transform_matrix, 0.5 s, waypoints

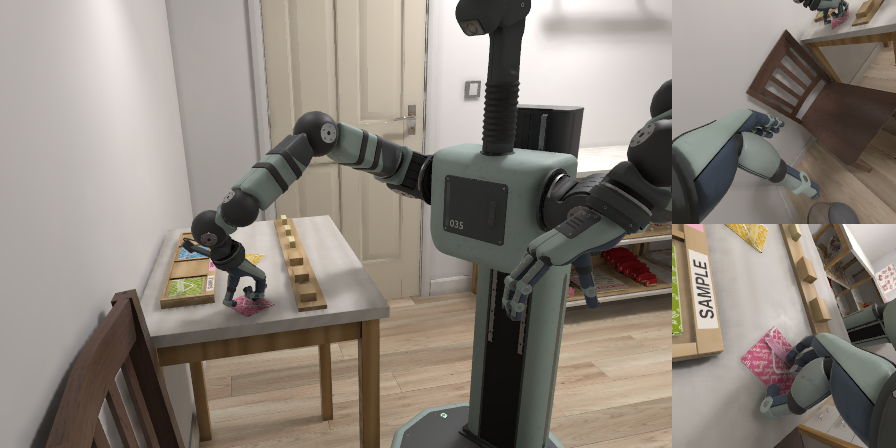R 508 -292 5, 17 1 -99, -98 -6 -17, 25, tips 13 13 91, 14 65 90, 5 36 63, -9 34 55. L 435 306 203, -1 0 -100, -77 64 0, 81, tips 13 10 103, 18 -89 104, 3 -89 105, -11 -90 102. Base. Camera 960 522 476, -63 -71 -31, -74 67 -3
right matrix: 0.063 -0.983 0.170 0.508 -0.998 -0.063 0.009 -0.292 0.002 -0.171 -0.985 0.005; gripper: 0.025; thumb: 0.013 0.013 0.091; index: 0.014 0.065 0.090; middle: 0.005 0.036 0.063; ring: -0.009 0.034 0.055
left matrix: -0.638 -0.770 -0.006 0.435 -0.770 0.638 -0.003 0.306 0.006 0.003 -1.000 0.203; gripper: 0.081; thumb: 0.013 0.010 0.103; index: 0.018 -0.089 0.104; middle: 0.003 -0.089 0.105; ring: -0.011 -0.090 0.102
base: 0.000 0.000 0.000

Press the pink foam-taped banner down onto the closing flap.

right matrix: 0.066 -0.983 0.172 0.510 -0.998 -0.065 0.012 -0.292 -0.001 -0.173 -0.985 0.016; gripper: 0.026; index: 0.013 0.067 0.093; middle: 0.005 0.036 0.062
left matrix: -0.638 -0.770 -0.008 0.437 -0.770 0.638 -0.002 0.305 0.007 0.005 -1.000 0.202
